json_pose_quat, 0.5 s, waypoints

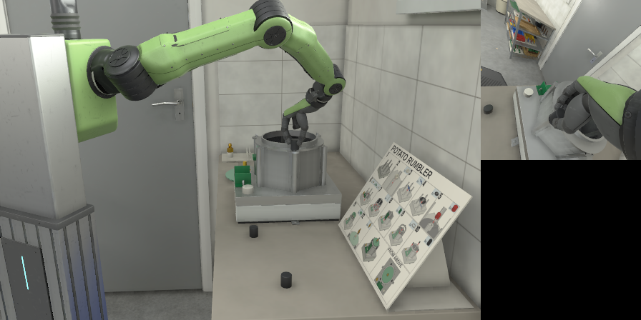R 472 -435 1020, 3 3 -100, 30 95 4, 18, tips 15 28 124, 24 60 125, 7 63 125, -10 43 56. Base. Camera -752 -857 1360, 86 42 -30, 44 -90 -2
{"arm": {"position": [0.472, -0.435, 1.020], "rotation": [0.013, 0.152, 0.988, 0.018], "gripper": 0.018, "thumb": [0.015, 0.028, 0.124], "index": [0.024, 0.060, 0.125], "middle": [0.007, 0.063, 0.125], "ring": [-0.010, 0.043, 0.056]}, "base": [0.000, 0.000, 0.000]}

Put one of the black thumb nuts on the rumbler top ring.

{"arm": {"position": [0.472, -0.435, 1.019], "rotation": [-0.019, 0.296, 0.953, 0.060], "gripper": 0.004, "thumb": [0.015, 0.032, 0.123], "index": [0.023, 0.059, 0.125], "middle": [0.007, 0.061, 0.124], "ring": [-0.010, 0.042, 0.056]}}
